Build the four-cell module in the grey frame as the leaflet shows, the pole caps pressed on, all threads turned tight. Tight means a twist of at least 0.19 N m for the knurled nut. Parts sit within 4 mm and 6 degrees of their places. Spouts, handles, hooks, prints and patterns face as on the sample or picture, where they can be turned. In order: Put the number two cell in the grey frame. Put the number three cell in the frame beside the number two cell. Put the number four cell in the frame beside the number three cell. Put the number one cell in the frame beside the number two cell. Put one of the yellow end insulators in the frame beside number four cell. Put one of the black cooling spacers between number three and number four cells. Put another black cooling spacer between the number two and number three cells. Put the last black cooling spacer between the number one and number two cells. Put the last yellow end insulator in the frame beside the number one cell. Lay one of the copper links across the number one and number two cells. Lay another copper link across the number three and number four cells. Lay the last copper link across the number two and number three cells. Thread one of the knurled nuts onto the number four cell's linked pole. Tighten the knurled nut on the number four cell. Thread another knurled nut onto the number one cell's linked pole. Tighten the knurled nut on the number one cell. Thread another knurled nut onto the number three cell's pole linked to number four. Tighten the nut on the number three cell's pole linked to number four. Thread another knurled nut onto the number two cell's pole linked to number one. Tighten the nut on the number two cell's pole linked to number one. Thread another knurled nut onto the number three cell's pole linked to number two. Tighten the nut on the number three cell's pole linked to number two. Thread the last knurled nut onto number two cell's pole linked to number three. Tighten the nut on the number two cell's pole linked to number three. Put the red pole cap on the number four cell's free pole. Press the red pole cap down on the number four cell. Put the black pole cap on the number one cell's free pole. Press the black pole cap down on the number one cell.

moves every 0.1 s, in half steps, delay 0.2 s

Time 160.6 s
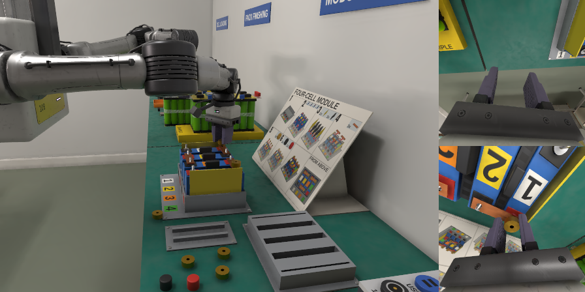C518 R504572478500600500440500580025e478513401 L471546523500600500495500400046e422500589

R500504500500622500500
R500504500500622500500e499488504
R500504500500622500500
R500504500498622499500
R500504500498622499500e499494504
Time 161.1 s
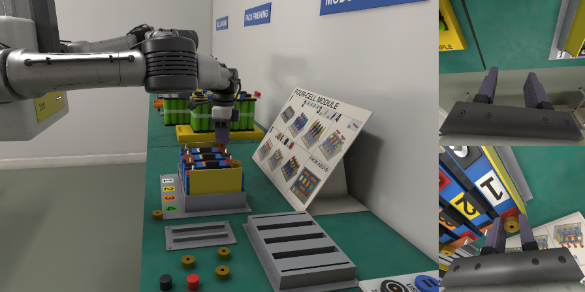C518 R504572477500600500536500593025e477511402 L471546523500600500495500400046e422500589

R500504500500622500500
R500504500500622500500e499490504
R500504500500622500500
R500504500500622500500e498484506
R500504500500622500500
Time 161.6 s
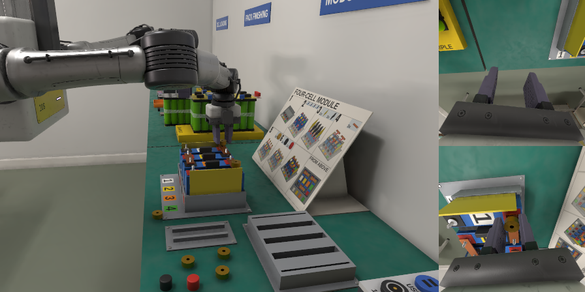C518 R504572477500600500600500508025e477509402 L471546523500600500495500400046e422500589

R500504500498622499500
R500504500498622499500e498490506
R502504501500622500500
R500504500500622500500e498488506
R500504500500622500500
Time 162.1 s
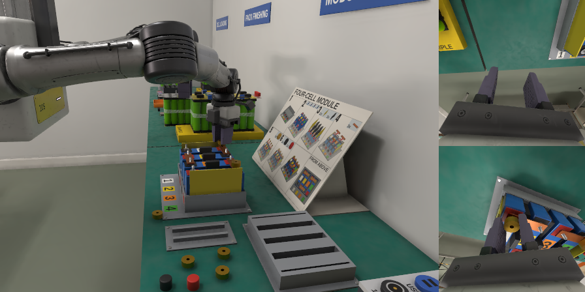C518 R504572477500600500551500414025e477505404 L471546523500600500495500400046e422500589

R500504500498622499500e496480509
R500504500498622499500
R500504500498622499500
R500504500501622498500e497484508
R500504500501622498500
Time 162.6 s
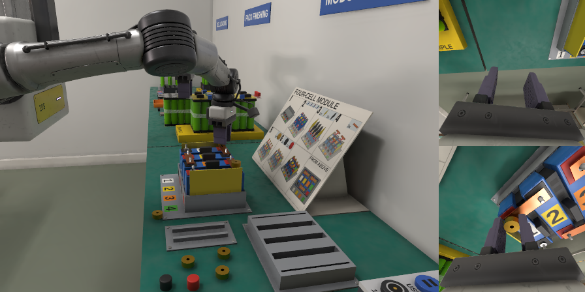C518 R504572477500600499444499417025e476501405 L471546523500600500495500400046e422500589

R500504500500614500510e495480511
R500504500500572500508
hold
hold
hold
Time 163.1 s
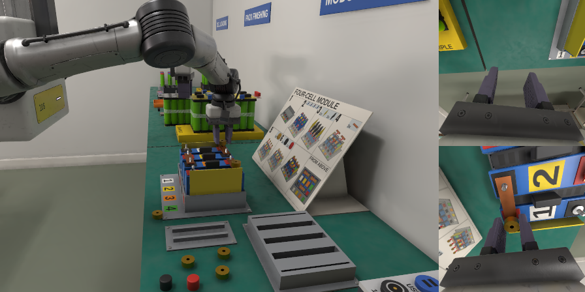C518 R504573477500600500402500479033e475497407 L471546523500600500495500400046e422500589

hold
R502498501500450500500
R500498500500402500500
R500500500500382500500e504518491
R500500500500380500500
R501500498500378500500e504518493
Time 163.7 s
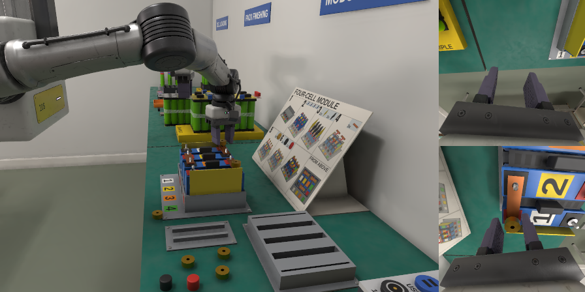C518 R504573478500600500422500438033e476500406 L471546523500600500495500400046e422500589

R501502498500378500500
R500500500500380500500e504516498
R499500502499380502500
R500500500500380500500e502512497
R500500500500378500500
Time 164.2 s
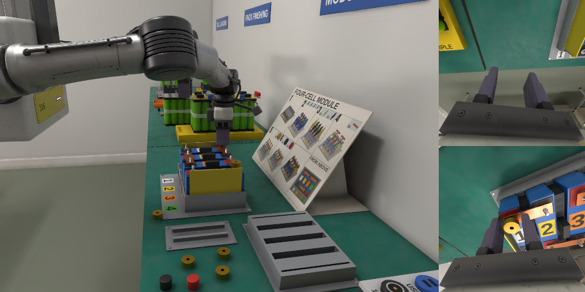C518 R504573478500600500522500402033e477505404 L471546523500600500495500400046e422500589

R500500500500380500500e501508496
R500500500500380500500
R500500500500380500500
R500500500499380502500e501510498
R500500500499380502500
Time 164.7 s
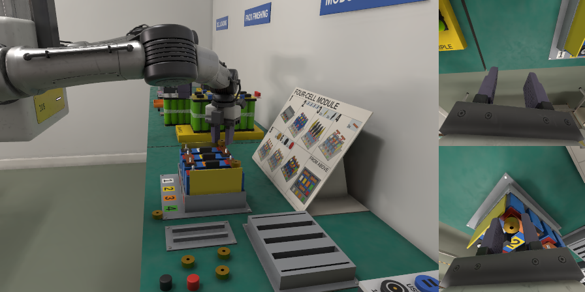C518 R504573478500600500598500478033e477509402 L471546523500600500495500400046e422500589

R500500500500378500500e501508498
R500500500502380501500
R500500500500380500500e499504497
R500500500500380500500
R500500500500380500500
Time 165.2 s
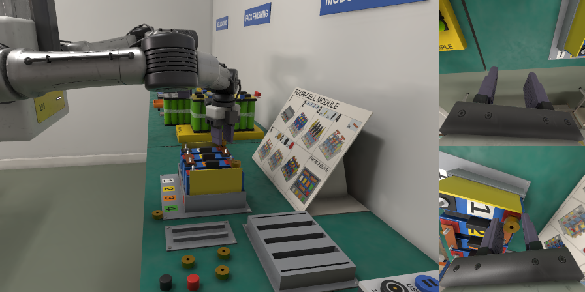C518 R504573478499600500562501578033e477511402 L471546523500600500495500400046e422500589

R500500500500380500500e501508498
R500500500500378500500
R500498500500380500500e501506498
R500500500502388501483
R500502500502428501500
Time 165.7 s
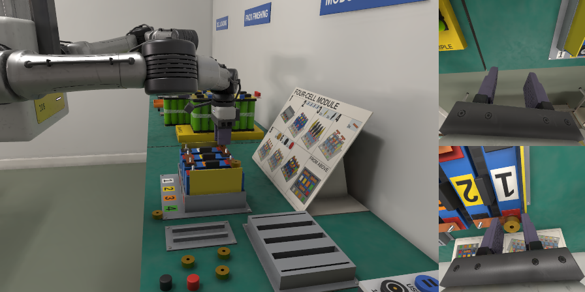C518 R504572477500600499447501585033e478513401 L471546523500600500495500400046e422500589

R500502500500474500500
hold
hold
hold
hold
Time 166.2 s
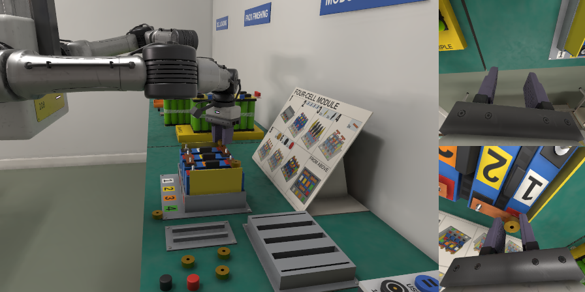C518 R504573478500600500423500563025e478514401 L471546523500600500495500400046e422499589

hold
R500500500500550500500e499490502
R500500500500600500500
R500500500500620500500e499488504
R500500500500620500500
R500500500498620499500
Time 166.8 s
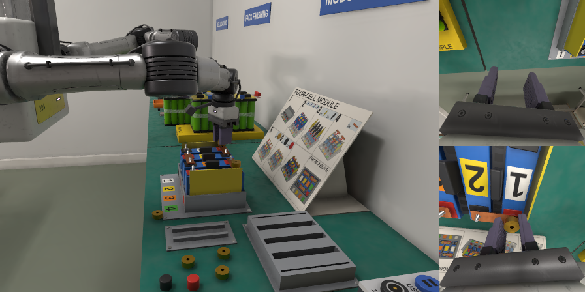C518 R504573478500600500470500596025e478512401 L471546523500600500495500400046e422500589

R500500500500620500500e501494506
R500500500500622500500
R500500500500622500500e499490504
R500500500500620500500
R500500500500620500500e499490504
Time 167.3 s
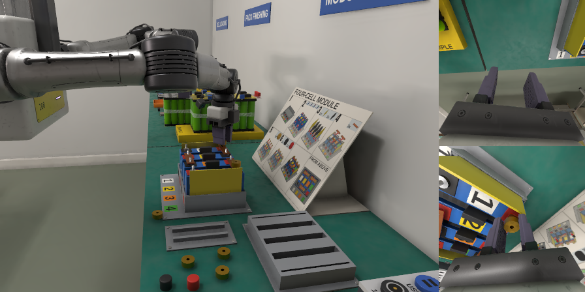C518 R504573477500600500574500568025e477510402 L471546523500600500495500400046e422500589

R500500500500622500500
R500500500500622500500e498484506
R500500500500620500500
R500500500498620499500
R502500501498622499500e498488506
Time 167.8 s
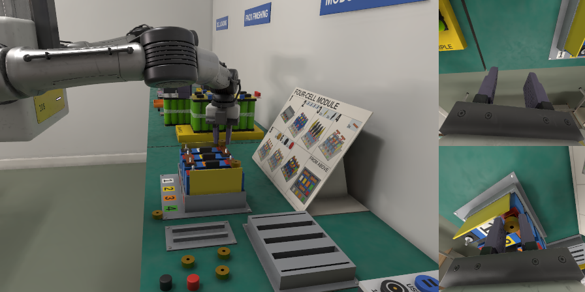C518 R504573477500600500593500464025e477507403 L471546523500600500495500400046e422500589

R502500501500620500500
R502500501500620500500e497482505
R500500500500622500500
R500500500499622497500
R500500500499622497500e497484505
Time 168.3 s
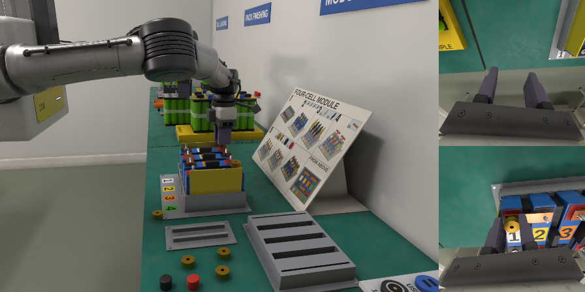C518 R504573477499600500508500400025e477504404 L471546523500600500495500400046e422500589

R500500500500620500500
R500500500500620500500e496482509
R500500500500620500500
R500500500500612500510e496482509
R500500500500572500508
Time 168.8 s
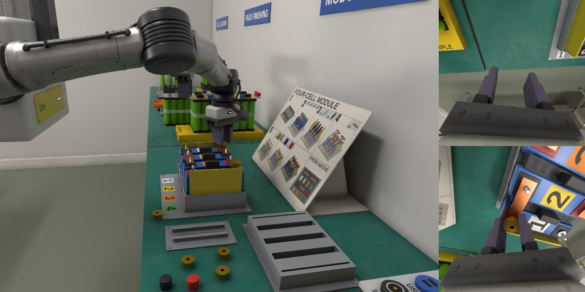C518 R504573477500600500414500450025e476500406 L471546523500600500495500400046e422500589

hold
hold
R500500500500500500500
hold
hold
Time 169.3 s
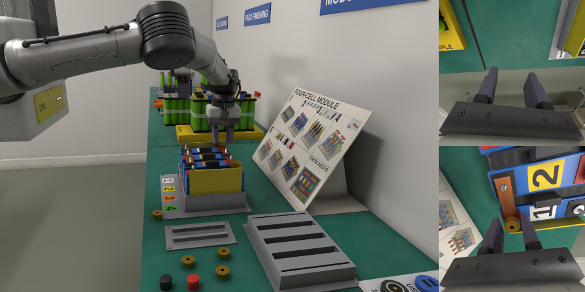C518 R504573477500600500402500480033e475498407 L471546523500600500495500400046e422500589

hold
R500500500500450500500
R500500500500400500500e503514495
R500502500500382500500
R500500500500380500500e504518493
R501500498500378500500
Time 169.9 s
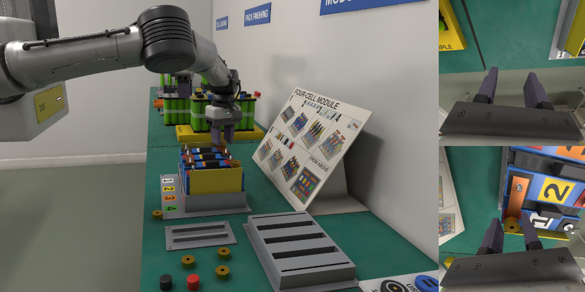C518 R504573478500600500429500429033e476501405 L471546523500600500495500400046e422500589

R502498501500380500500e503516495
R500500500500380500500
R500500500500378500500e502512497
R500500500500380500500
R500500500499380502500e501510498
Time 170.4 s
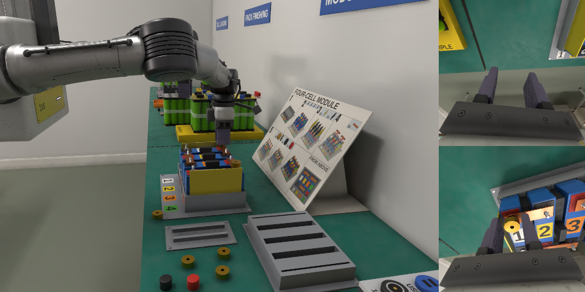C518 R504573477500600500544499410033e477505403 L471546523500600500495500400046e422500589

R500502500499380502500
R500500500500380500500e502512497
R500500500502380501500
R500498500502380501500e501506498
R501502498500378500500
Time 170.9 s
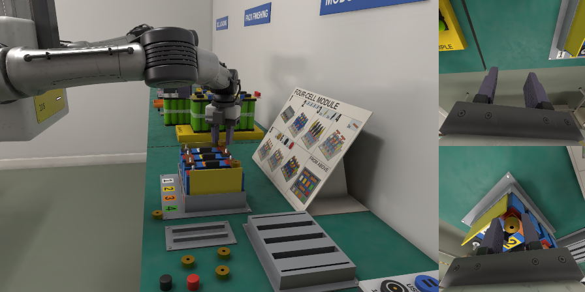C518 R504573478500600500600500500033e477509403 L471546523500600500495500400046e422500589

R500498500500378500500
R500500500500380500500e501508498
R500500500500380500500
R500500500500380500500
R500500500500380500500e500504500
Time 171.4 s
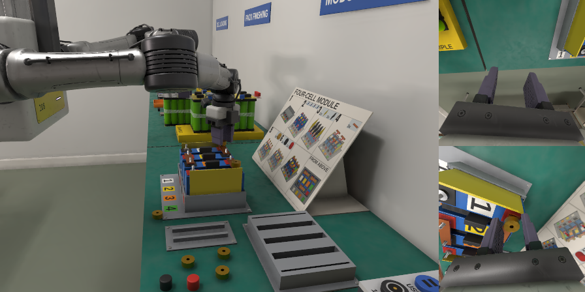C518 R504573477500600499543501590033e477511402 L471546523500600500495500400046e422500589

R500500500500378500500
R499500502500378500500
R500500500502380501500e501504498
R500500500500388500483
R500500500500428500500
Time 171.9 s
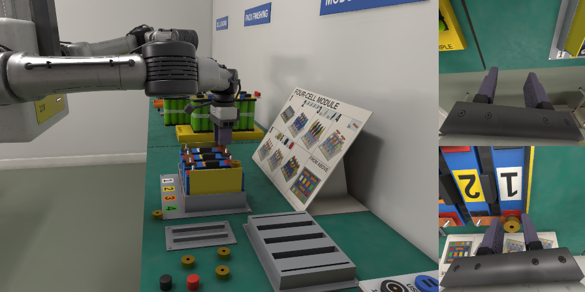C518 R504573478500600500447500585033e478513401 L471546523500600500495500400046e422500589

hold
R500500500
R501500498500500500500
hold
hold
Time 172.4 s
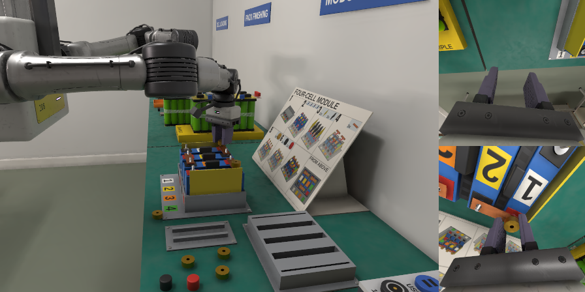C518 R504573478500600500423500563024e478514401 L471546523500600500495500400046e422500589

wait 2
R500500500500550500500
R500500500500600500500e499490502
R500500500500618500490
R500500500498620499500
R500500500498620499500e499490502
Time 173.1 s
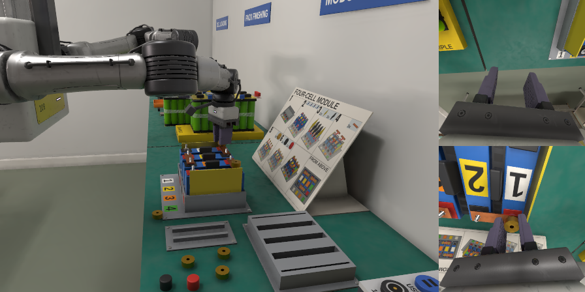C518 R504573478500600500470500595023e477512401 L471546523500600500495500400046e422500589

R500500500500620500500
R500500500500622500500
R500500500500622500500e499490504
R500500500500620500500
R500500500500620500500
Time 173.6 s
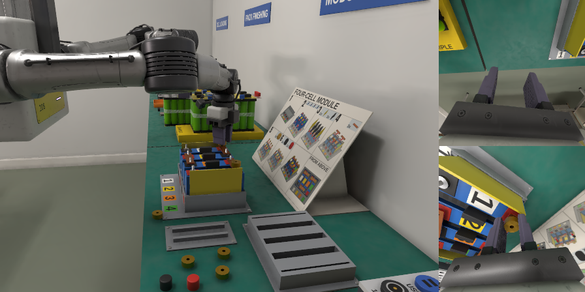C518 R504573477500600500581500559023e477511402 L471546523500600500495500400046e422500589

R500500500498620499500e498486506
R500500500498622499500
R500500500500622500500
R502500501500620500500e498486503
R502500501500620500500
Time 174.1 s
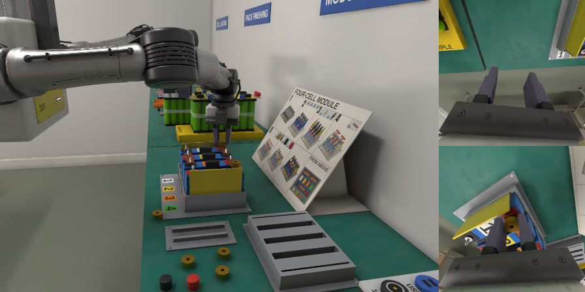C518 R504573477500600499588500453023e477508403 L471546523500600500495500400046e422500589

R502500501500620500500
R502500501500622500500e498488503
R502500501498622499500
R502500501498620499500e496480507
R502500501499620497500
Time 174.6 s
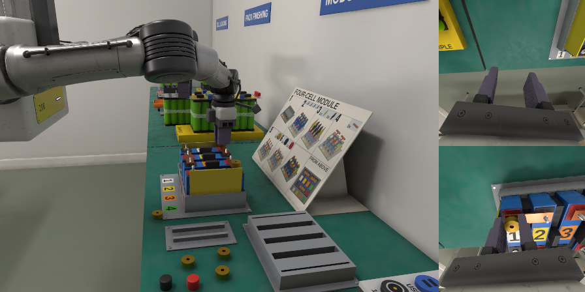C518 R504573477499600500508500400023e477505404 L471546523500600500495500400046e422500589

R502500501499620497500
R500500500500622500500e497484505
R500500500500622500500
R500500500500612500510e496482509
R500500500500570500500
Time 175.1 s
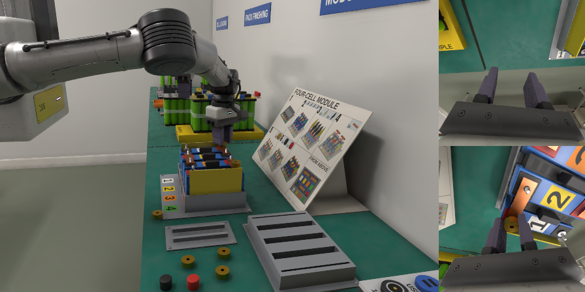C518 R504573478500600500413499450023e476500406 L471546523500600500495500400046e422500589

R500500500498526499500
hold
hold
hold
R500500500502450501500
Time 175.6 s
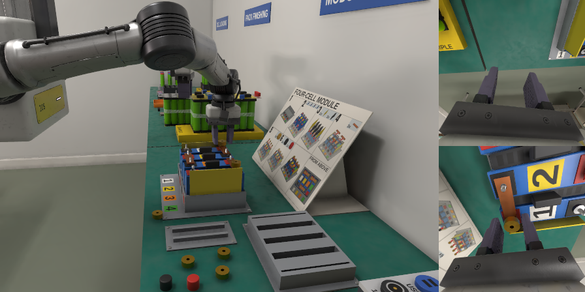C518 R504573478500600499402500480033e475498407 L471546523500600500495500400046e422500589

R500500500502400501500e504514491
R501500498500380500500
R500500500500380500500
R500502500500380500500e503516495
R500500500500380500500
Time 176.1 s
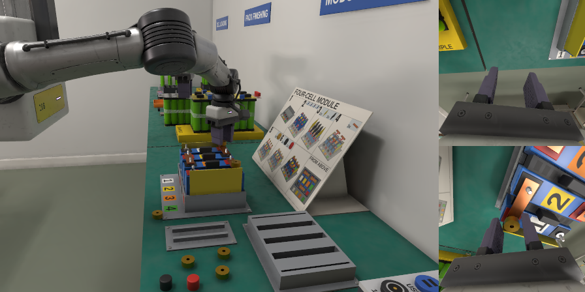C518 R504573477500600500457499410033e476503405 L471546523500600500495500400046e422500589

R500500500500380500500
R500502500500380500500e502512497
R500500500500378500500
R500500500499378502500
R500500500499380502500e501510498
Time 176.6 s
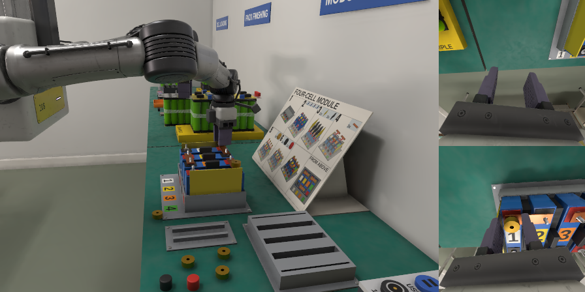C518 R504573478500600500554500416033e477506403 L471546523500600500495500400046e422500589

R500500500500380500500
R502500501502380501500
R500500500502380501500e501508496
R500500500500380500500
R500498500500380500500
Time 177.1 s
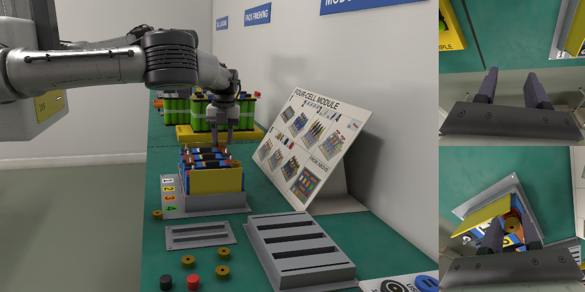C518 R504573478500600500599500512033e477509402 L471546523500600500495500400046e422500589

R500500500500380500500e501508498
R501500498500380500500
R500500500500378500500
R500502500500378500500e501510498
R500500500500378500500
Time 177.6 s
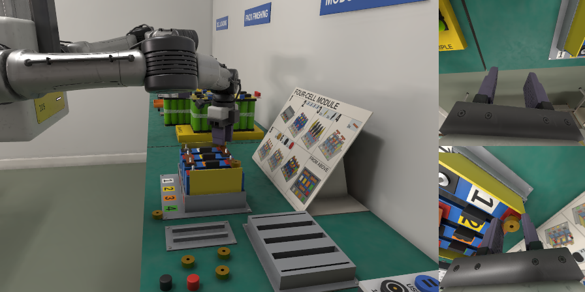C518 R504573477500600500522500598033e478512402 L471546523500600500495500400046e422500589

R500500500500380500500e500500500
R500502500500380500500
R499500502500388500483
R500500500500430500500
R500500500500474500500
